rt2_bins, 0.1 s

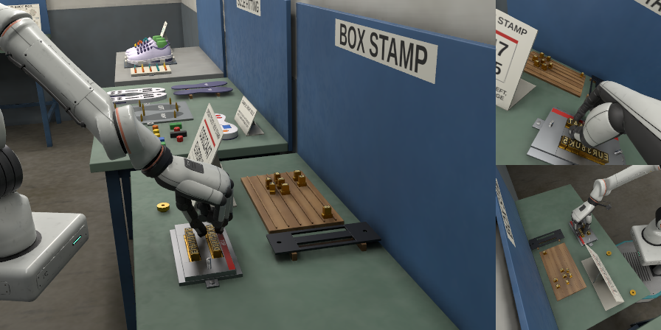R 557 -22 40, 0 20 -98, 96 28 6, 2, tips 23 51 177, 23 85 179, 9 63 94, -14 59 84, -31 58 76. Base. Camera 810 -1025 563, -15 92 -35, 99 15 -4

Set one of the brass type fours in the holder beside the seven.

0 127 128 131 128 128 128 245 128 127 128 128 130 127 128 128 128 128 128 128 128 128 128 128 128 128
